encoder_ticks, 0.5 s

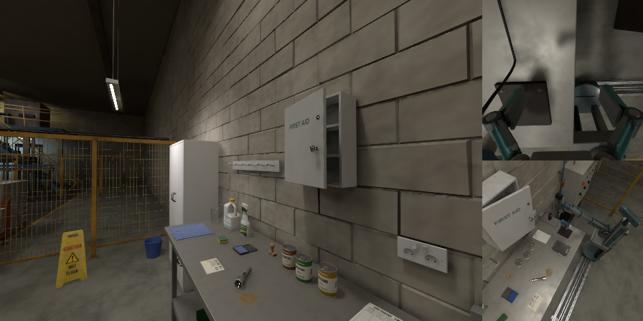R joints -19 116 174 157 0 -116 19, 725 232 155, 0 0 -100, 0 -100 0, 96. Torso joints 451. Base. Head 59 -1. Camera 1 247 616, 51 86 2, 86 -51 0
1832,3363,174,157,2048,733,2264,96,451,0,0,2048,2723,2038

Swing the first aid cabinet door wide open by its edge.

1832,3364,174,157,2048,732,2264,96,507,0,0,2048,2723,2038
